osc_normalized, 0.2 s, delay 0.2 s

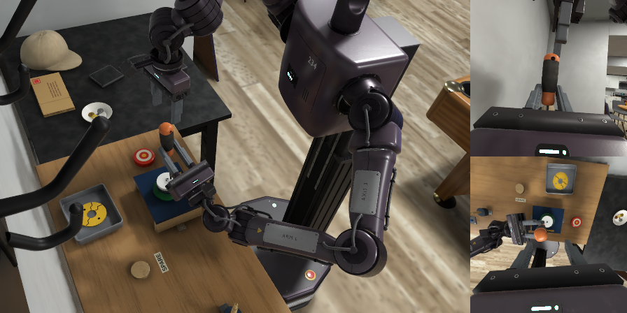R 500 21 367, 2 2 -100, 33 -94 -1, 64. L 503 49 261, 33 -84 42, -94 -35 4, 30. Base. Camera 681 708 1047, -32 -57 -76, -93 36 12

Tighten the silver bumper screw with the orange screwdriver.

[-0.001, 0.005, 0.004, -0.002, 0.012, -0.006, -0.17, -0.001, -0.008, 0.009, -0.011, -0.006, -0.014, 1.00, 0.000, 0.000, 0.000]
